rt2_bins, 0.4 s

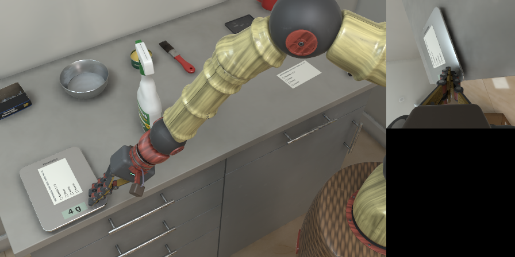R 713 66 36, 63 25 -73, -68 -26 -68, 0. Camera 322 626 1019, 16 -64 -75, -97 -25 0

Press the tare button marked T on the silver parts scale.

0 128 128 138 128 127 128 178
